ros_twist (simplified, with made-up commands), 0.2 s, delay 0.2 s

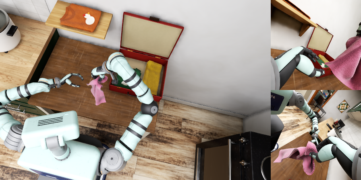R 464 -35 1161, 0 0 -100, -13 99 0, 1, tips 19 35 103, 14 51 105, 3 46 104. L 479 100 999, -5 -96 -26, -99 9 -13, 35, tips 13 -15 105, 18 -63 105, 3 -63 105. Base. Camera 75 -221 2036, 40 -2 -92, 23 -96 12

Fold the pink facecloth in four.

right_twist: {linear: {x: 0.000, y: 0.000, z: 0.000}, angular: {x: 0.00, y: 0.00, z: 0.00}}
right_gripper: {position: 0.000}
right_thumb: {thumb_x: 0.000, thumb_y: 0.000, thumb_z: 0.000}
right_index: {index_x: 0.000, index_y: 0.000, index_z: 0.000}
right_middle: {middle_x: 0.000, middle_y: 0.000, middle_z: 0.000}
left_twist: {linear: {x: 0.001, y: -0.038, z: 0.006}, angular: {x: -0.08, y: -0.19, z: -0.12}}
left_gripper: {position: 0.034}
left_thumb: {thumb_x: 0.000, thumb_y: 0.000, thumb_z: 0.000}
left_index: {index_x: 0.000, index_y: 0.000, index_z: 0.000}
left_middle: {middle_x: 0.000, middle_y: 0.000, middle_z: 0.000}
cmd_vel: {linear: {x: 0.000, y: 0.000}, angular: {z: 0.00}}
